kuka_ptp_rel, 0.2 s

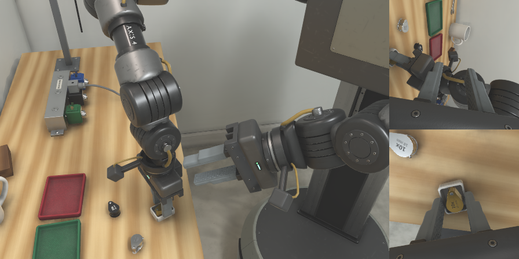R joints 96 35 -123 103 -60 -1 -1, 500 -279 30, 0 0 -100, -38 -92 0, 31. L joints 108 0 -127 108 3 -35 -154, 524 -172 229, 45 -79 -43, 18 -39 90, 32. Torso joints 667. Camera 868 71 692, -61 -44 -66, -58 81 0

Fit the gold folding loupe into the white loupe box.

R: PTP_REL {A1 2.18, A2 0.50, A3 0.81, A4 1.37, A5 -1.70, A6 1.50, A7 0.82}
